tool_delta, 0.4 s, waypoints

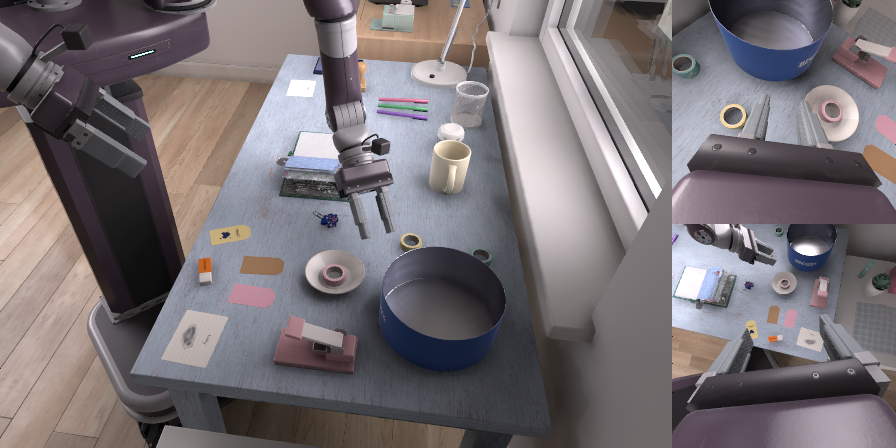R -271 390 590, 67 73 10, 23 -8 -97, 94. L 83 633 689, 27 66 -70, -94 1 -35, 39. Camera 706, 1 67 74, 100 -1 0

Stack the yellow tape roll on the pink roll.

R500500500500500500500 L481428495526500477515
